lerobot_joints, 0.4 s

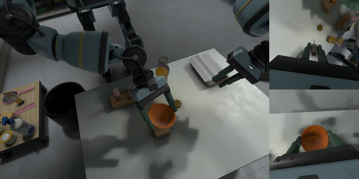R joints 110 9 -96 74 28 -55 -106, 700 25 126, 68 17 -71, 24 -97 1, 87. L joints 106 25 -56 37 87 -95 -46, 660 270 138, -23 -45 -86, -73 -51 46, 23. Torso joints 162. Base. Camera 862 -95 565, -56 14 -82, 35 93 -8
{"right_j1.pos": 110.3, "right_j2.pos": 8.8, "right_j3.pos": -96.1, "right_j4.pos": 73.8, "right_j5.pos": 27.9, "right_j6.pos": -55.3, "right_j7.pos": -106.5, "right_grip.pos": 79, "left_j1.pos": 106.0, "left_j2.pos": 25.0, "left_j3.pos": -55.6, "left_j4.pos": 36.6, "left_j5.pos": 86.7, "left_j6.pos": -95.4, "left_j7.pos": -45.9, "left_grip.pos": 21, "t1.pos": 162.0, "forward.pos": 0.0, "left.pos": 0.0, "turn_left.pos": 0.0}

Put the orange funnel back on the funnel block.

{"right_j1.pos": 109.4, "right_j2.pos": 8.4, "right_j3.pos": -96.5, "right_j4.pos": 72.7, "right_j5.pos": 26.9, "right_j6.pos": -54.5, "right_j7.pos": -106.1, "right_grip.pos": 78, "left_j1.pos": 106.0, "left_j2.pos": 25.0, "left_j3.pos": -55.7, "left_j4.pos": 36.6, "left_j5.pos": 86.7, "left_j6.pos": -95.4, "left_j7.pos": -45.9, "left_grip.pos": 12, "t1.pos": 162.0, "forward.pos": -0.2, "left.pos": 0.1, "turn_left.pos": 0.0}
